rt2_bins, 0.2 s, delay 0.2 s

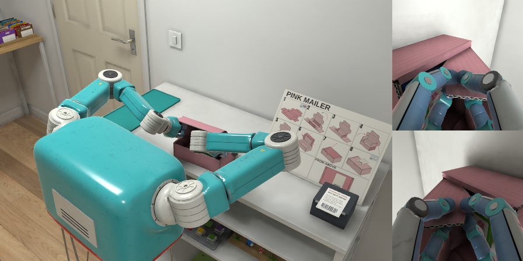R 489 -65 110, 80 11 -59, -50 67 -55, 11, tips 0 -13 123, 13 0 122, 0 11 123, -12 0 122. L 464 127 113, 79 9 -60, 33 77 55, 1, tips 0 7 123, 7 0 123, 0 -7 123, -8 0 122. Base. Camera -468 -719 968, 64 53 -56, 64 -77 1

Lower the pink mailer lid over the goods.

0 128 128 128 128 128 128 200 128 128 128 125 128 128 128 128 128 128 128 128 128 128 128 128 127 128 255 128 128 128 128 128 128 129 128 128 128 128 128 128 128 128
